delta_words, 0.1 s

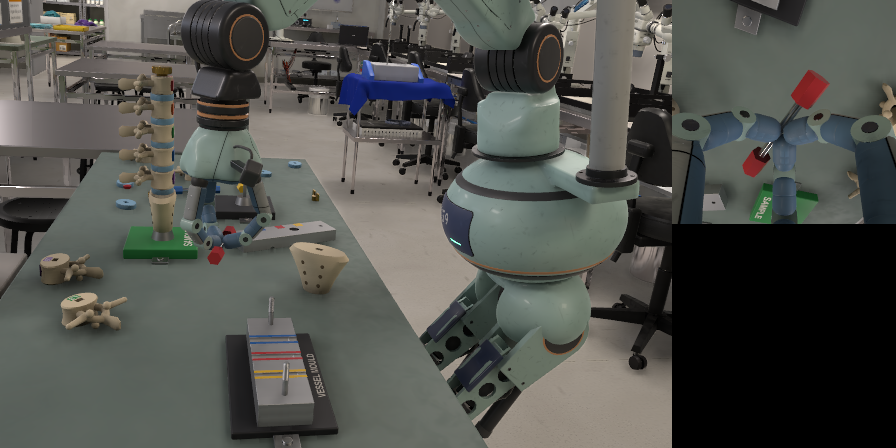R -122 284 755, 0 100 0, -100 0 0, 3, tips 0 -12 133, 7 5 133, -7 4 133. Base. Camera 378, 2 31 95, 100 -8 0

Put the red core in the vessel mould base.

R left 1 away 1 tipaway 0 close 3t500503497i496497497m504498497 B512525504
